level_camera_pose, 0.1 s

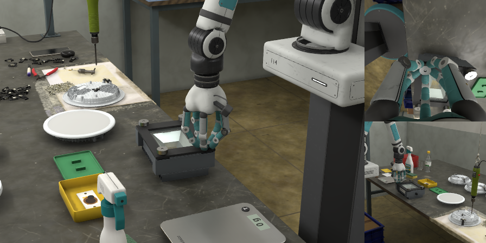R 56 628 1347, 0 100 0, -89 0 46, 20, tips 0 -18 146, 18 -6 146, 10 15 146, -10 15 146, -18 -5 146. Camera 716, 0 39 92, 100 0 0
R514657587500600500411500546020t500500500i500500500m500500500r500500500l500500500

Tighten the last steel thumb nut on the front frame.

R514657587500600500440500580005t500507496i487505493m493490494r505490494l513502493
